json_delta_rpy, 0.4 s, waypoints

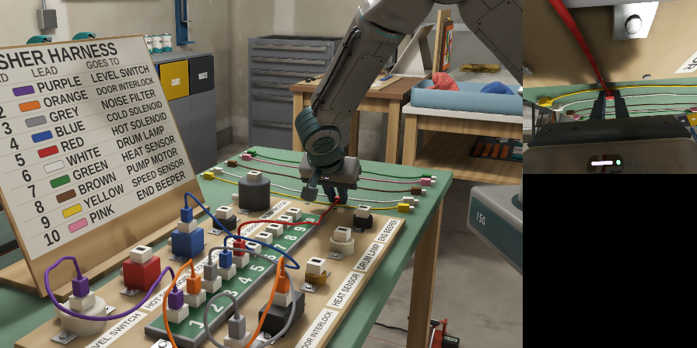R 413 -209 19, -32 -55 -77, 87 -50 0, 15. Base. Camera 672 871 417, -9 -95 -30, -100 9 0

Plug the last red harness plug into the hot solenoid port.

{"arm": {"position": {"x": 4.9, "y": 5.9, "z": 35.8}, "rotation": {"roll": 1.4, "pitch": -1.2, "yaw": -1.0}, "grip": 0.00}}
